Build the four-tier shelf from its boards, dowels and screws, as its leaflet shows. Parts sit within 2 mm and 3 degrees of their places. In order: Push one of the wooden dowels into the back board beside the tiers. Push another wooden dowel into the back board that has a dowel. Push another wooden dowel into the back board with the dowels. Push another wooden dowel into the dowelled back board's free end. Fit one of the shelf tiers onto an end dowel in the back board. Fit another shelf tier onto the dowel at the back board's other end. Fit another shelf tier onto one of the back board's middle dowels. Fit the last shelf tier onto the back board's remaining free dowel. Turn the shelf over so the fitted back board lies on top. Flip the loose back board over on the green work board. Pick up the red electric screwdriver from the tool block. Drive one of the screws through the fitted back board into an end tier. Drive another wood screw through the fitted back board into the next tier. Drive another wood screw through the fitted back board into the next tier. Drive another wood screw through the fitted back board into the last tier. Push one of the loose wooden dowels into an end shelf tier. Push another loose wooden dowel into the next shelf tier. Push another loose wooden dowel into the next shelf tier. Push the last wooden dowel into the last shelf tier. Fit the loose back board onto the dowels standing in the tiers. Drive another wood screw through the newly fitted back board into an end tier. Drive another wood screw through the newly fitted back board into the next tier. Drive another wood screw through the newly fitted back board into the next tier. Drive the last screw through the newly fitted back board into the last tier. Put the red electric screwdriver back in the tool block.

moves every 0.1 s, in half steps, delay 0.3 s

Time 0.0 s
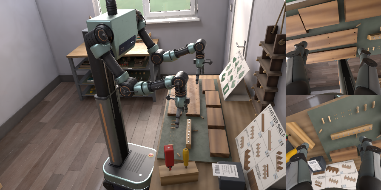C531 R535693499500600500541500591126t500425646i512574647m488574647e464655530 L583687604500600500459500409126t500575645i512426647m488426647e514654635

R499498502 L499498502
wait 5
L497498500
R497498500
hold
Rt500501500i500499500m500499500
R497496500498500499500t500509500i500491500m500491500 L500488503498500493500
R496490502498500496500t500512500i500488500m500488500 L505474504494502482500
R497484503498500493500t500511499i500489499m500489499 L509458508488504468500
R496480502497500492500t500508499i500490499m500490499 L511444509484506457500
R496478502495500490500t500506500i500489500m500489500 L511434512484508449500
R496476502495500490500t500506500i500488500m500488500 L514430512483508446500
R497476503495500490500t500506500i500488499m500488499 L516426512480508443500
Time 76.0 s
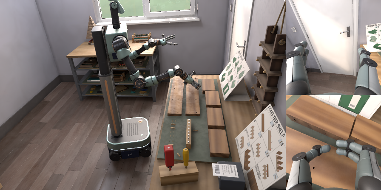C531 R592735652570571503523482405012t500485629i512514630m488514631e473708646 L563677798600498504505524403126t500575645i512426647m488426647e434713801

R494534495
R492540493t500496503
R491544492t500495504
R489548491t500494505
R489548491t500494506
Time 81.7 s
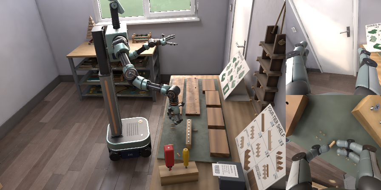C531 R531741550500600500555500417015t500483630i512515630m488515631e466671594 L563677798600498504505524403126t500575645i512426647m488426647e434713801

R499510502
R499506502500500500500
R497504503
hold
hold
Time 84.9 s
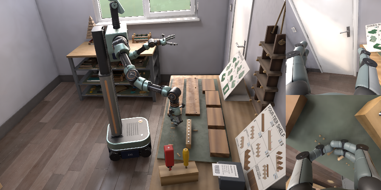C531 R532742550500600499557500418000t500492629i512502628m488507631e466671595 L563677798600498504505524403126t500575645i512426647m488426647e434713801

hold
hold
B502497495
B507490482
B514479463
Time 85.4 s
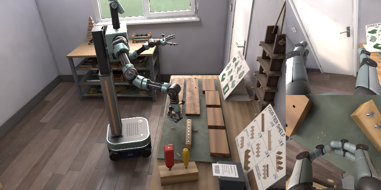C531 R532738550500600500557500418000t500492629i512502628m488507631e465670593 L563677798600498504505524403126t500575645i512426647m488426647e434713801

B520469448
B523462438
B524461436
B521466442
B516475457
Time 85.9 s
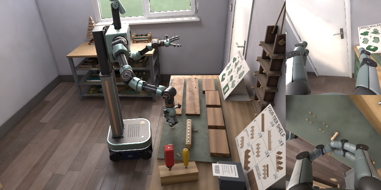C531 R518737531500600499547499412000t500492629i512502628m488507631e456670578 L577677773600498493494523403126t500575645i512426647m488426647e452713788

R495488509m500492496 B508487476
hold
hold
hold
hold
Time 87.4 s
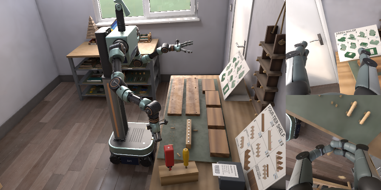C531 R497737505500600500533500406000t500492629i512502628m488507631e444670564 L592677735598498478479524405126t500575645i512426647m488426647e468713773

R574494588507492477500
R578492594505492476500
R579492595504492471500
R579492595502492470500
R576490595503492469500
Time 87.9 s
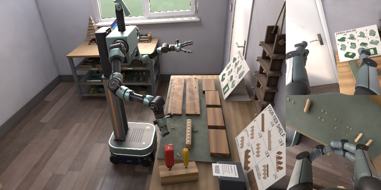C531 R514737522515599504539498408000t500492629i512502628m488507631e439672565 L592677735598498478479524405126t500575645i512426647m488426647e468713773

R576488595503494469500
R575488594502494467500
R578488596502494467500
R575486597502494467500
R575486594502494467500
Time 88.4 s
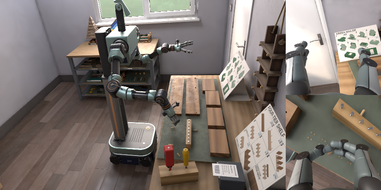C531 R535735546540591508543489410000t500492629i512502628m488507631e437679569 L592677735598498478479524405126t500575645i512426647m488426647e468713773

R575488594502494467500
R575488594502494467500
R575488597500496466500
R575488597500496466500
R575486594502496467500
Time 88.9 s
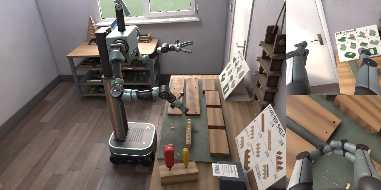C531 R556732571564576512542478412000t500492629i512502628m488507631e442694581 L592677735598498478479524405126t500575645i512426647m488426647e468713773

R576486595502498464500
R575488594500500466500
R574488595500500466500
R563490586501500472500
R547500567500500479500t500505498m500492495
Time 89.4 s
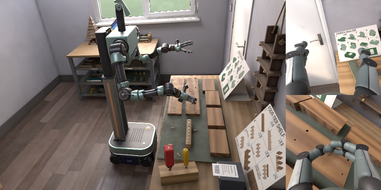C531 R577728595583554514536466413000t500492629i512502628m488507631e452708605 L592677735598498478479524405126t500575645i512426647m488426647e468713773

R528516540499500486500
R508528515
R499524502
hold
hold
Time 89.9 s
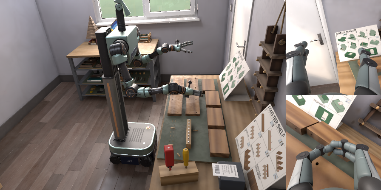C531 R591729612592537514529459413000t500492630i512502628m488507631e459712621 L592677736598498478479524405126t500575645i512426647m488426647e468713773

hold
hold
hold
R498498499
hold
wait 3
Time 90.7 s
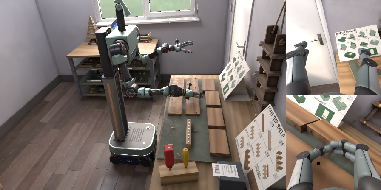C531 R590731612592536514529460413000t500492630i512502628m488507631e459712621 L592677736598498478479524405126t500575645i512426647m488426647e468713773

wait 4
R489498504501500498500
R481496507504502495500
R471498509505504494500
R467496511507504492500
R468498512507502492500
R475498510505502494500
R482498506504502495500
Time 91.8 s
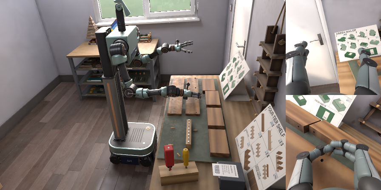C531 R586731613594533513526461411000t500492630i512502628m488507631e453713622 L592677736598498478479524405126t500575645i512426647m488426647e468713773

R486500504503502497500
R496504502
R503508503
R506510500
R504510498
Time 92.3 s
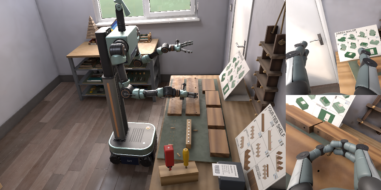C531 R582732615595529512523463410000t500492630i512502628m488507631e448714624 L592677736598498478479524405126t500575645i512426647m488426647e468713773

R504506498
R503504500
R502502501
R500502500
R498502499
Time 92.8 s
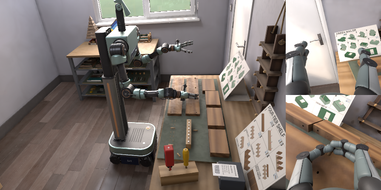C531 R583734615595529513523463410000t500492630i512502628m488507631e450714624 L592677736598498478479524405126t500575645i512426647m488426647e468713773

R497502500
R494502500
R493502502
R493500502
R493500502
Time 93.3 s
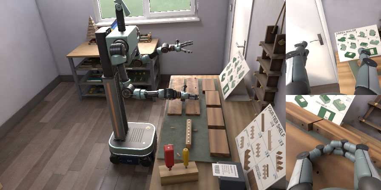C531 R583735615595529513523463410000t500492630i512502628m488507631e450714624 L592677736598498478479524405126t500575645i512426647m488426647e468713773

R493500502m500491494
hold
hold
hold
Rt500502499i500499500m500495497
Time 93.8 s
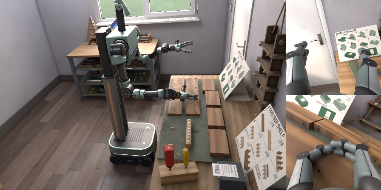C531 R582735615595529512523463410000t500492630i512502628m488507631e449714624 L592677736598498478479524405126t500575645i512426647m488426647e468713773

Rt500500501i500499500m500499500
Rt500498500i500502500m500502500
Rt500497500i500503500m500503500
Rt500496500i500505500m500504500
Rt500493500i500509501m500507500
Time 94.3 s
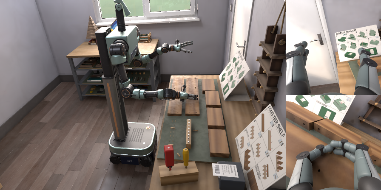C531 R582735615595529513523463410000t500491630i512502629m488508632e449714624 L592677736598498478479524405126t500575645i512426647m488426647e468713773

Rt500495499i500509501m500505499
Ri500507501
Ri500504501
Ri500502501
hold
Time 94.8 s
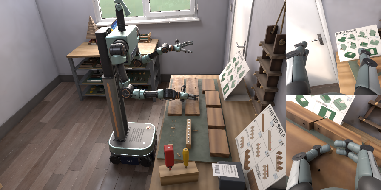C531 R582736615595529513523463410012t500484629i512512629m488514631e449714624 L592677736598498478479524405126t500575645i512426647m488426647e468713773

R499496502
R499492502t500501500
R497488503
R497484503
R497482500
R500482497499498504500
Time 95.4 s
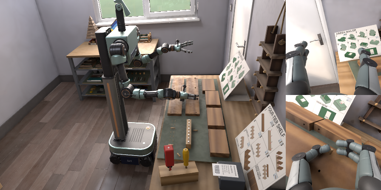C531 R582734616595529513523463410013t500484629i512514630m488515630e449714624 L592677736598498478479524405126t500575645i512426647m488426647e468713773

R502488494500496513500
R505492491500494521500
R506494490499494528500
R508494488499494531500
R506496487499494531500
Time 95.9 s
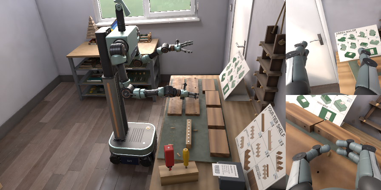C531 R583732615592536515528465411013t500485629i512514630m488515630e451714622 L592677736598498478479524405126t500575645i512426647m488426647e468713773

R506496487499494531500
R506494487499494531500
R506494490499494528500
R505496491498494527500
R504498493499496523500
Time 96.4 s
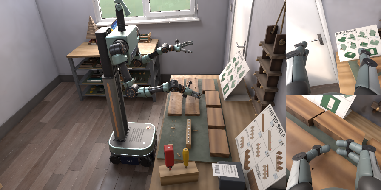C531 R584732612577560519541475412013t500485629i512514630m488515630e462710616 L592677736598498478479524405126t500575645i512426647m488426647e468713773

R501506496500498513500
R498512499500498506500
R497514500
R498512499
R498514499
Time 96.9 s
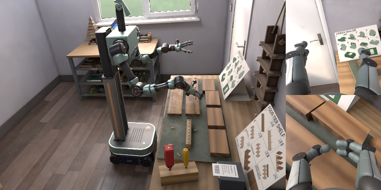C531 R585733610566572521548482414013t500485629i512514630m488515630e470707615 L592677736598498478479524405126t500575645i512426647m488426647e468713773

R497514500
R496518499
R495524496
R494528495t500498502
R494534495t500497503
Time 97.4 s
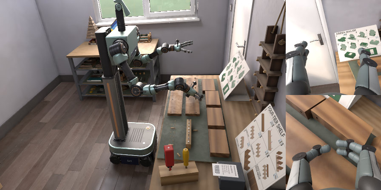C531 R585735610567571522548482414011t500486628i512514630m488515630e470707615 L592677736598498478479524405126t500575645i512426647m488426647e468713773

R492540493t500496504
R492544493
R491548492t500495505
R491548492
Rt500494506
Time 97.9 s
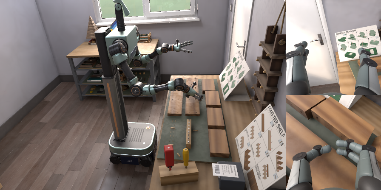C531 R585736610567571523548483414010t500487627i512514630m488515630e470707615 L592677736598498478479524405126t500575645i512426647m488426647e468713773

R492546491495500503500t500493506
Rt500492507
Rt500492507
Rt500491507
Rt500491507
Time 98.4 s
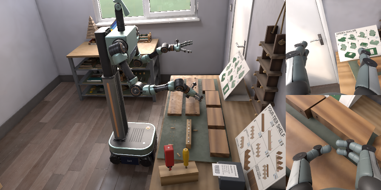C531 R585736610567571523547483414010t500487627i512514630m488515630e470707614 L591677736598498478479523405126t500575645i512426647m488426647e468713773

Rt500491507
Rt500490507
Rt500490507
Rt500490507
Rt500490507
hold
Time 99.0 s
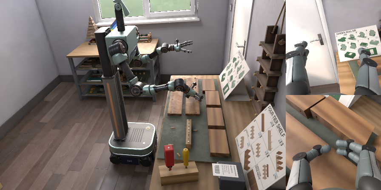C531 R585736610567571523548483414011t500486629i512514630m488515630e471707614 L591677736598498478479524405126t500575645i512426647m488426647e468713773

Rt500489507
hold
R493544496t500488507i500501500m500501500
R496522499
R493500496495500503500i500501500
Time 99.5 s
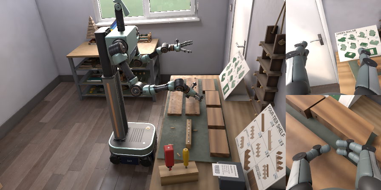C531 R585736610567571523548483414012t500485629i512514630m488515630e470706614 L591677736598498478479524405126t500575645i512426647m488426647e468713773

R478480476493500508500t500489505
R458464453493502515500
R438466428493502520500t500501498
R429484414492502525500t500508495
R425498406491504529500t500509495
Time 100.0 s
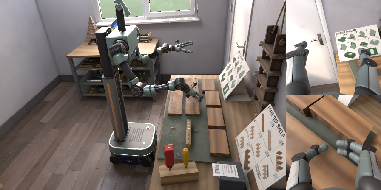C531 R583734606562575521548484414023t500475635i512515630m488515630e470706610 L593678735598499478479524405126t500575645i512426647m488426647e468713773

R428500406492504530500
R428500406494504529500
R428500409492504528500
R425500409491506529500
R427500407491506529500
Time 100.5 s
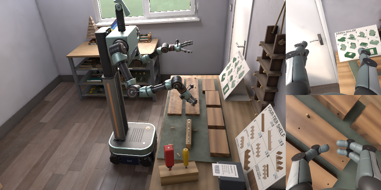C531 R564731583543589514549490413016t500483630i512515630m488516630e464698592 L592677735598498478479524405126t500575645i512426647m488426647e468713773

R427500407492504528500
R427500407492504528500
R427500407492506528500
R430500413493506526500
R436504424493504523500
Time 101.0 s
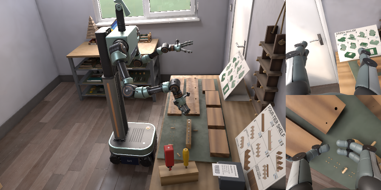C531 R545732559520598506547496412015t500483630i512515630m488516630e459689580 L592677735598498478479524405126t500575645i512426647m488426647e468713773

R449512443493504518500
R471524469496502510500
R488530490
R499520502
hold
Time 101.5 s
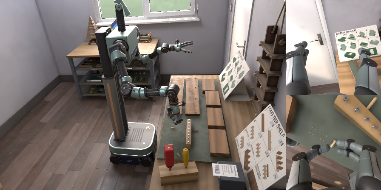C531 R529734539501600501544500410015t500483630i512515630m488516630e458684575 L592677735598498478479524405126t500575645i512426647m488426647e468713773

hold
hold
hold
hold
R499498502
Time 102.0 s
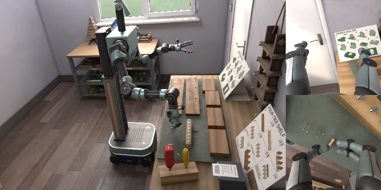C531 R528738539500600501544501410015t500483630i512515630m488516630e458685576 L592677735598498478479524405126t500575645i512426647m488426647e468713773

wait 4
R500504503498502499500
R503510503498504499500
R505516504500506500500
R506518505499506502500
R505520507497506500500
R503518505498506499500
R500516503
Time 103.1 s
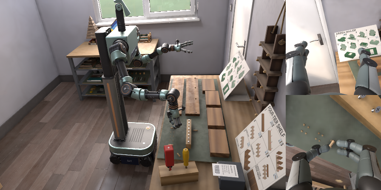C531 R529741539500600500541500409015t500483630i512515630m488516630e460686578 L592677735598498478479524405126t500575645i512426647m488426647e468713773

R499512502
R499508502
R499504502
hold
R499500502
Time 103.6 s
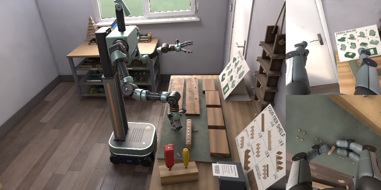C531 R530746540500600500538500407015t500483630i512515630m488516630e461688579 L592677735598498478479524405126t500575645i512426647m488426647e468713773

hold
hold
R499496502
R499492502
hold
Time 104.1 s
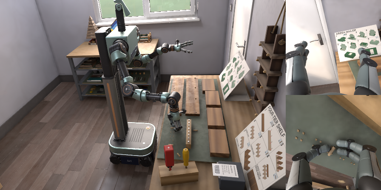C531 R530746540500600500538500408015t500483629i512515630m488516630e461688579 L592677735598498478479524405126t500575645i512426647m488426647e468713773

hold
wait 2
Rt500503500i500496500m500496500
Rt500504500i500495500m500495500
Ri500495500m500495500
Rt500504500i500495500m500495500
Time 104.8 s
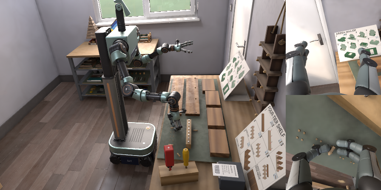C531 R530745540500600500538500408014t500484630i512514630m488515630e460688579 L592677735598498478479524405126t500575645i512426647m488426647e468713773

Rt500504500i500495500m500495500
Rt500504500i500495500m500495500
Rt500504499i500496500m500495500
Rt500500499i500500499m500499499
Rt500502498i500499499m500498498
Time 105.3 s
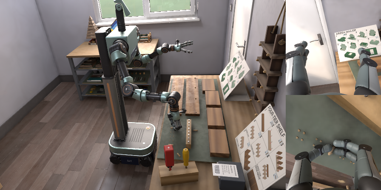C531 R530745540500600500538500408000t500490630i512507631m488508631e460688579 L592677735598498478479524405126t500575645i512426647m488426647e468713773

Rt500505496i500498498m500496496
Rt500506496i500497498m500495497
Ri500496498m500494497
hold
hold
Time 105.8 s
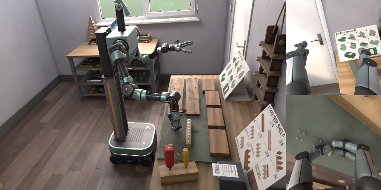C531 R530745540500600500538500408000t500491629i512504629m488507630e460688579 L592677735598498478479524405126t500575645i512426647m488426647e468713773

hold
hold
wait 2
R499474504
R505452507498502496500
R528446516494508479500
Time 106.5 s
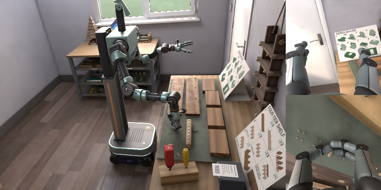C531 R530745540500600500538500408000t500491629i512502628m488507630e460688579 L592677735598498478479524405126t500575645i512426647m488426647e468713773

R550456530492514464500
R566464543488518453500
R570472547488518447500
R569476546489518445500
R569478546492518442500
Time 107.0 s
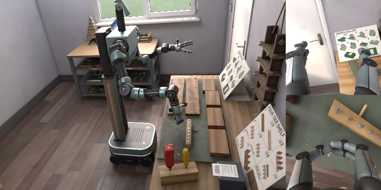C531 R540735545522597493528486405000t500491629i512502628m488507630e453688577 L592677735598498478479524405126t500575645i512426647m488426647e468713773

R567480545492518442500
R567484545490516444500
R567486542490516444500
R567490542492516442500
R567490542491516440500t500505498m500493496
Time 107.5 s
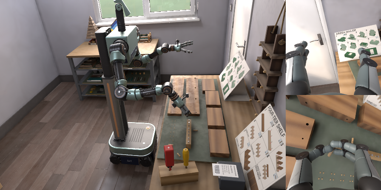C531 R559729556562575477502470405000t500491629i512502628m488507630e445696584 L592677735598498478479524405126t500575645i512426647m488426647e468713773

R565488538492514442500
R559492535494510449500
R551500533496506459500
R529516522497504476500
R511526509
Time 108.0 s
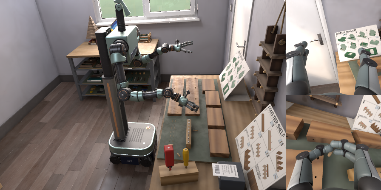C531 R577726565586536464474469408000t500492629i512502628m488507630e449708604 L592677735598498478479524405126t500575645i512426647m488426647e468713773

R500520500500500497500
hold
hold
hold
hold
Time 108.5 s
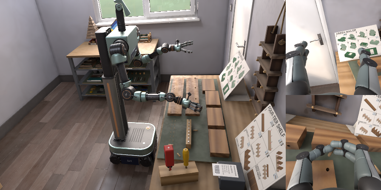C531 R581730568589525462470472409000t500492629i512502628m488507631e452710610 L592677735598498478479524405126t500575645i512426647m488426647e468713773

hold
hold
hold
R498498499
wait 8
R490498505t500504498m500492495
R479498509
R471498512
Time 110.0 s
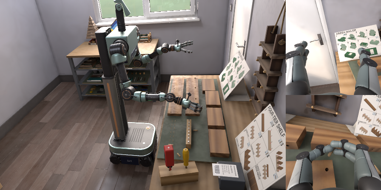C531 R581730568589526462470472409000t500492629i512502628m488507631e452710610 L592677735598498478479524405126t500575645i512426647m488426647e468713773

R468498512
R473496513497498500500
R475498510
R482498508
R488500505
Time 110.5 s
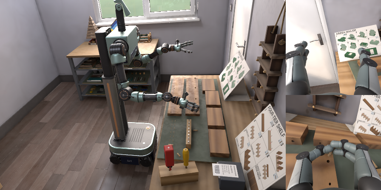C531 R575730570589526462470471409000t500492629i512502628m488507631e446711610 L592677735598498478479524405126t500575645i512426647m488426647e468713773

R496504502
R501510498
R505510497
R505508497
R503506497
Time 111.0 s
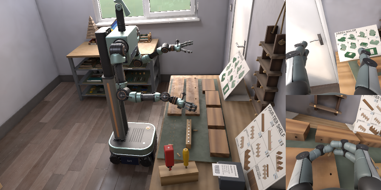C531 R573732571589526463470470409000t500492629i512502628m488507631e443711610 L592677736598498478479524405126t500575645i512426647m488426647e468713773

R501504498
R500502500
R500502500
R499502502
R497502503
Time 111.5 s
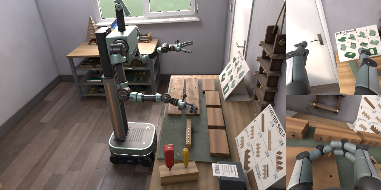C531 R574734570589526463470470409000t500492629i512502628m488507631e445711611 L592677735598498478479524405126t500575645i512426647m488426647e468713773

R495502503
R492502503
R493500505
hold
hold
